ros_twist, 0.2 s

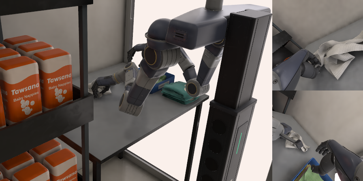R 555 -151 954, 28 12 -95, 86 40 31, 49, tips 15 15 124, 21 78 126, 4 79 126, -13 79 122, -27 82 110. L 586 79 815, 25 19 -95, -76 -57 -31, 0, tips 16 -45 121, 21 -57 125, 4 -56 124, -13 -53 122, -27 -55 109. Base. Camera -556 1014 1560, 61 -66 -44, -71 -70 6

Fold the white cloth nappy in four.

right_twist: {linear: {x: 0.000, y: 0.000, z: 0.000}, angular: {x: 0.00, y: 0.00, z: 0.00}}
right_gripper: {position: 0.049}
right_thumb: {thumb_x: 0.000, thumb_y: 0.000, thumb_z: 0.000}
right_index: {index_x: 0.000, index_y: 0.000, index_z: 0.000}
right_middle: {middle_x: 0.000, middle_y: 0.000, middle_z: 0.000}
right_ring: {ring_x: 0.000, ring_y: 0.000, ring_z: 0.000}
right_little: {little_x: 0.000, little_y: 0.000, little_z: 0.000}
left_twist: {linear: {x: -0.006, y: 0.021, z: 0.032}, angular: {x: 0.00, y: 0.01, z: -0.14}}
left_gripper: {position: 0.000}
left_thumb: {thumb_x: 0.001, thumb_y: -0.005, thumb_z: 0.000}
left_index: {index_x: 0.000, index_y: 0.000, index_z: 0.000}
left_middle: {middle_x: 0.000, middle_y: 0.000, middle_z: 0.000}
left_ring: {ring_x: 0.000, ring_y: 0.005, ring_z: 0.000}
left_little: {little_x: 0.000, little_y: 0.000, little_z: 0.000}
cmd_vel: {linear: {x: 0.000, y: 0.000}, angular: {z: 0.00}}
